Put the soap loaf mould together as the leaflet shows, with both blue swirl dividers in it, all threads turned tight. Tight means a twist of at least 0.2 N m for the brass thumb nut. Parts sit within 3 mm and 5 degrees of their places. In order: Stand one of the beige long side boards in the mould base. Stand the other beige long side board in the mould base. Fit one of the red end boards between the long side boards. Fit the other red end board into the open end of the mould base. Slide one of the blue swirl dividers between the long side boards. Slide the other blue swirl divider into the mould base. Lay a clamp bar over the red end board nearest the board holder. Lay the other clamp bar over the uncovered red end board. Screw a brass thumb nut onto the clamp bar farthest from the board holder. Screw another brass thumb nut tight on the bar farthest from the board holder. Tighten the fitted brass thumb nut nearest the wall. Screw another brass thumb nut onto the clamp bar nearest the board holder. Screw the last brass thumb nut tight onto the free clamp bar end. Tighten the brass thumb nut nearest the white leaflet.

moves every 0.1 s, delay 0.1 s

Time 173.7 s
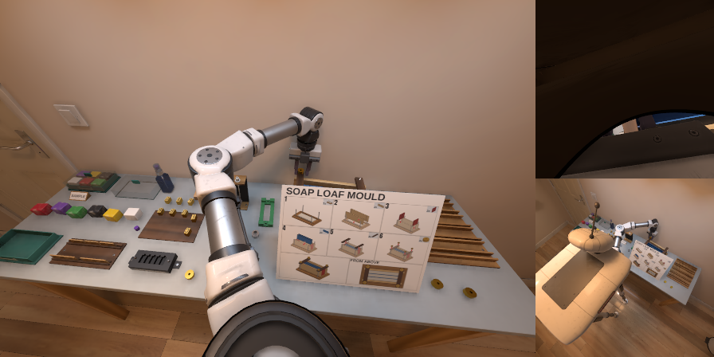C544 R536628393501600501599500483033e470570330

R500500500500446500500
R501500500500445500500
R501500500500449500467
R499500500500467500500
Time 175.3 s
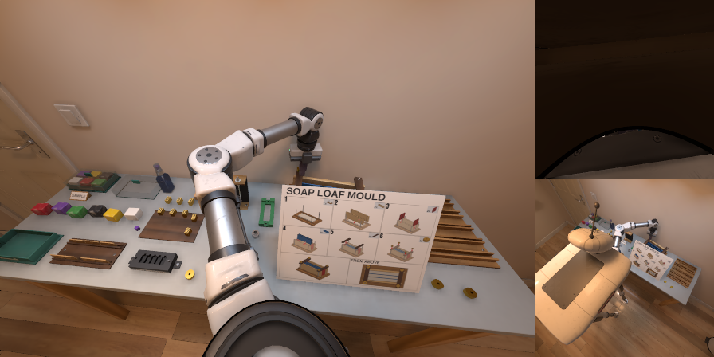C544 R536628392501600500600499496000e470570330

hold
R501500502500503500500
hold
hold
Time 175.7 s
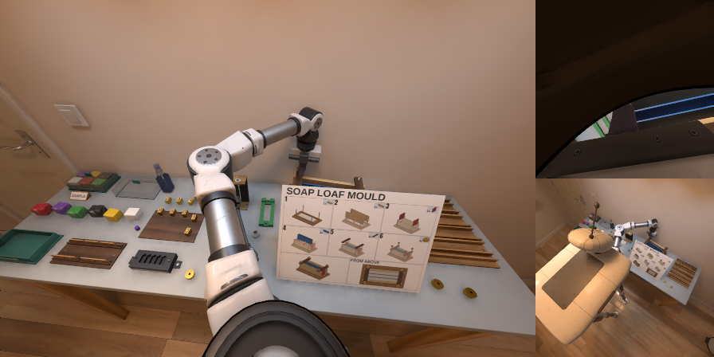C544 R536628392501600500597499477000e470570330

R500500500500500500500
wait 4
R499496494
R497493487500500500540
R494490481501499500540
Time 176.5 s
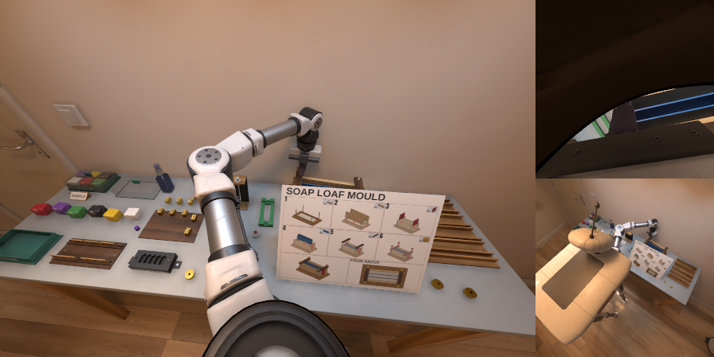C544 R536627391501600500597499477000e469570329

R491489480501498501540
R491490482500498501540
R493491485500499500536
R496495491
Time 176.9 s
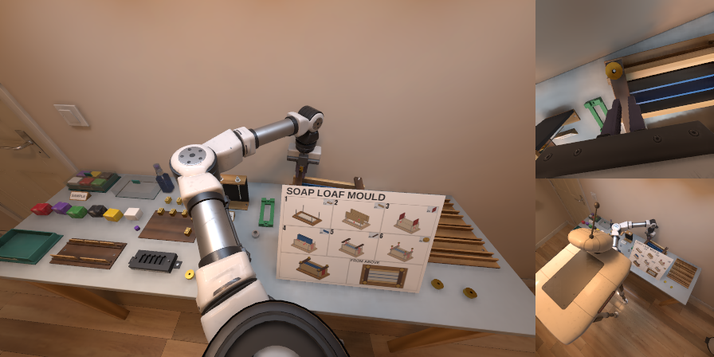C544 R533623384500600501598500479020e462567326

R498498497500500500500
hold
hold
hold
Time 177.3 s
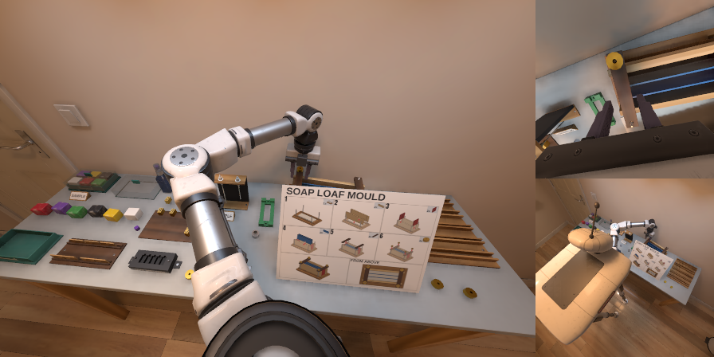C544 R532622381501600501598500479042e460566324

R500510500
R500520500
R500523500
R500519500
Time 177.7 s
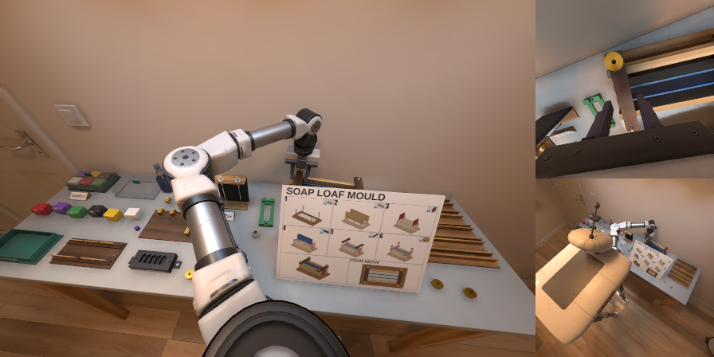C544 R532626381501600501598500479042e460568325

R500511499
hold
R500500500
R500500500500500500460
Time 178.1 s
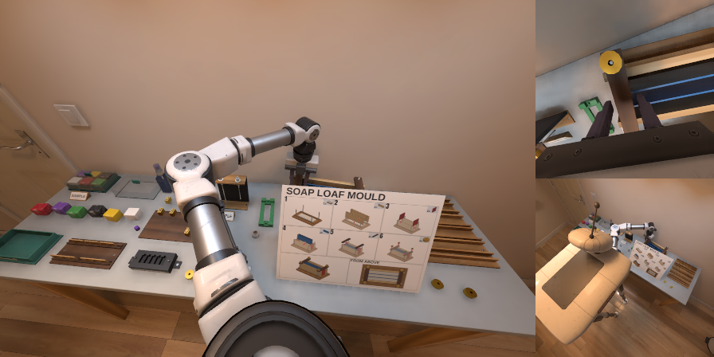C544 R532631381501600501598500479042e460571325

R500500500500500500460
R500500500500500500460
hold
R500500500500500500463
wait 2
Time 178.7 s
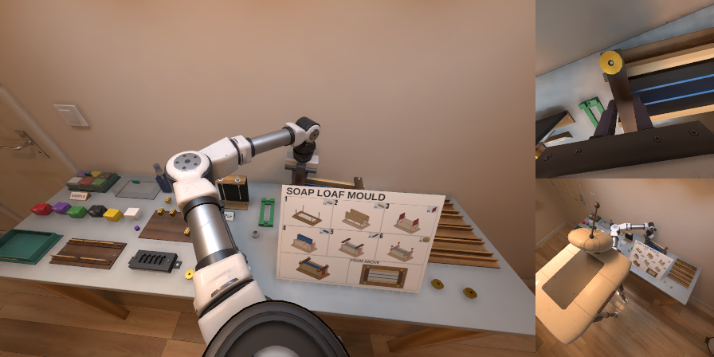C544 R532631381501600501598500479027e460571325

hold
R500500496500499500500
R499500493500497500500
R499500490499496500500
R500500489499496500500
R500500489500496500500
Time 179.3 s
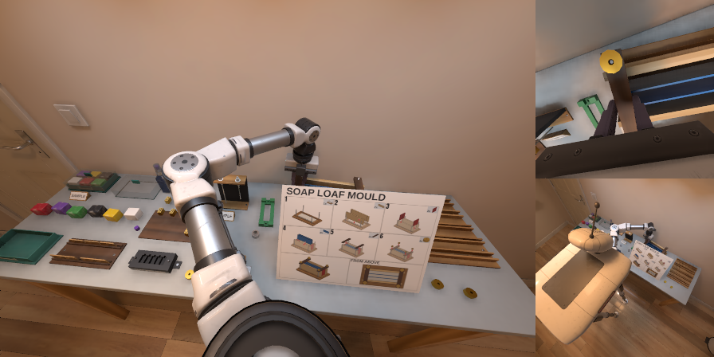C544 R531631379501600501598500482027e459570324

R500500489500495500500
R501500490499496500500
R501500491499496500500
R501500493
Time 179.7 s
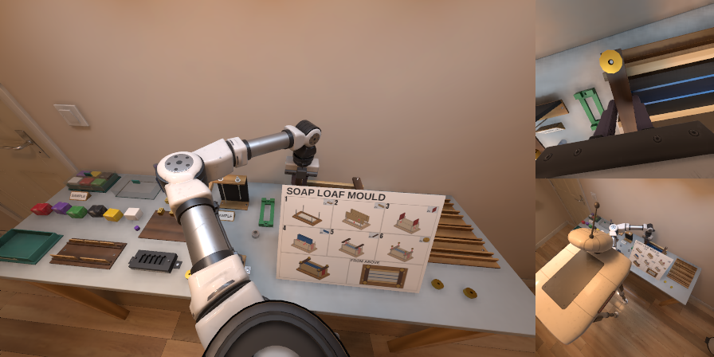C544 R531631376500600502599500488027e457570323

hold
hold
hold
hold
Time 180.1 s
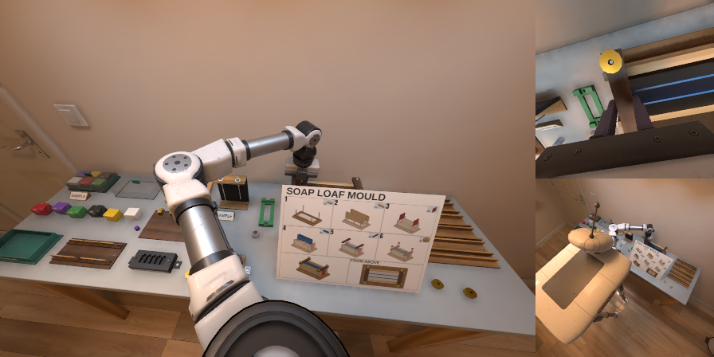C544 R531631374500600501599500490027e456569322

R502500495
R501500492500498500513
hold
hold
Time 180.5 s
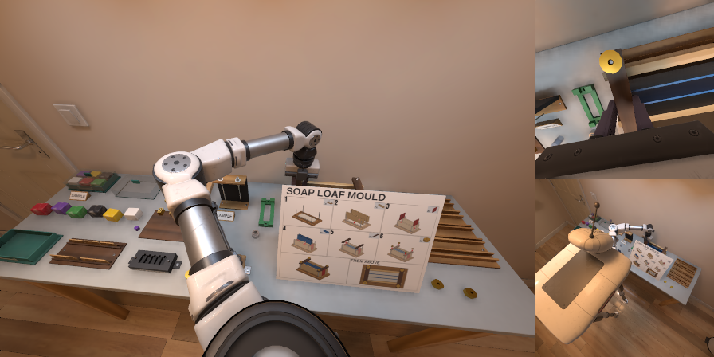C544 R531631373500600502600501491027e456569322

R502500498499500499500
hold
hold
hold
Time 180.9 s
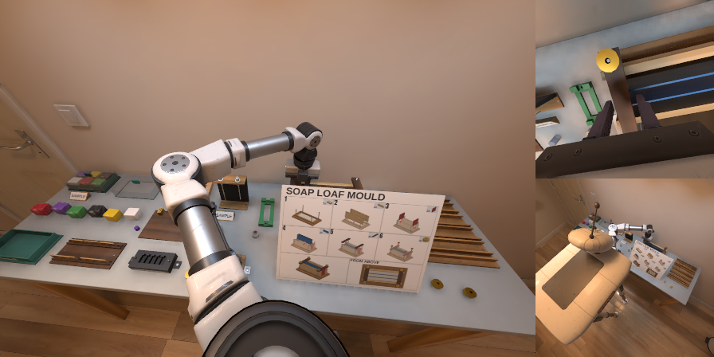C544 R531631372500600501600500492040e455569322

hold
R500488500
R500477500500498500500
R500471501500489500500
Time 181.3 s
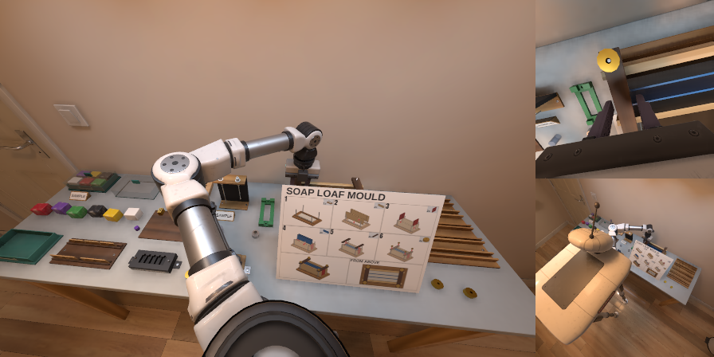C544 R531629372500600501600500492040e455569322

R500474501500480500500
R500480502500477500500
R500486503500479500500
R500492506500482500500
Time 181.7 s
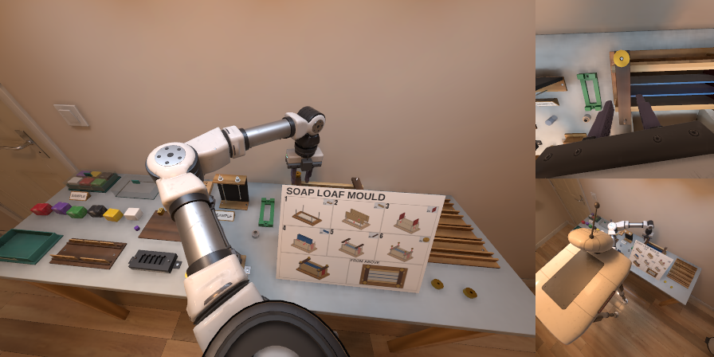C544 R531619373500600501599500515040e456562321

R501497509500482500500
R501500513500476500500
R501500518500468500500
R501499520500464500500
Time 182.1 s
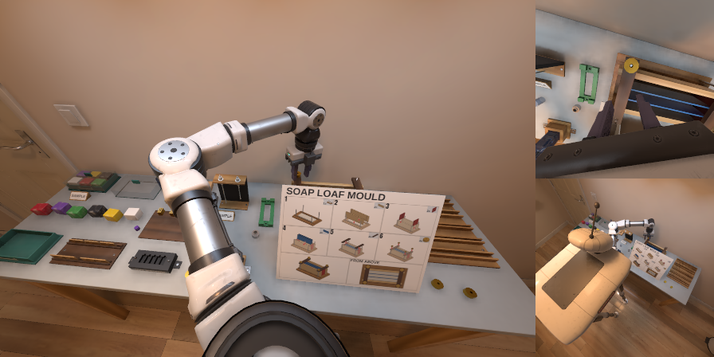C544 R531617375500600501592500538040e458561322

R500498519500464500500
R501496518501465500500
R500494516501467500500
R501493513500473500500
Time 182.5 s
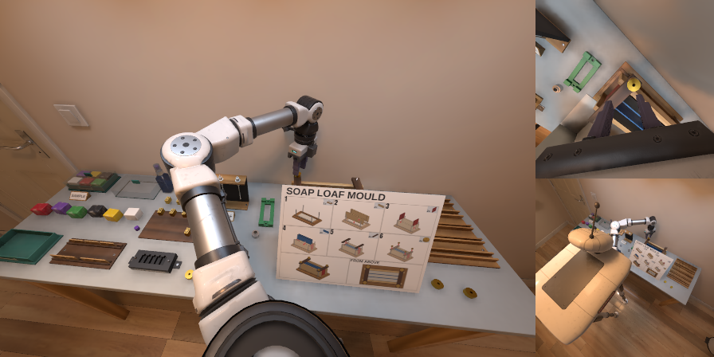C544 R531616384500600500557499582040e463559324

R500494510500479500500
R500498507500485500500
R500504504501486500500
R500511503501481500500
